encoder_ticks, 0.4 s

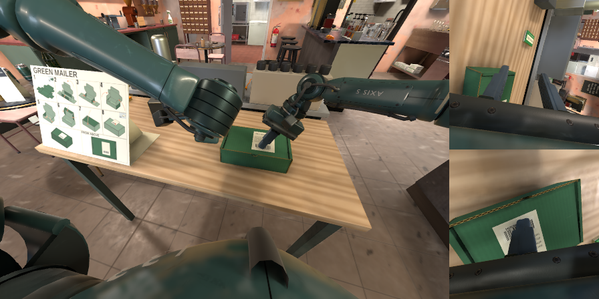R joints 104 26 -108 83 -54 64 49, 505 -33 83, -9 44 -89, 8 90 44, 0. L joints 131 25 -114 131 -113 94 21, 446 132 201, 78 32 -54, 57 -1 82, 50. Torso joints 257. Base. Head 11 43. Camera 110 16 411, 72 15 -68, 20 -98 0
3228,2349,820,2987,1433,2771,2607,0,3537,2328,748,3533,760,3116,2289,50,257,0,0,2048,2178,2537

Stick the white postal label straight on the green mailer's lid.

3258,2367,837,2977,1452,2822,2599,40,3538,2328,749,3533,760,3116,2289,50,257,0,0,2048,2178,2537
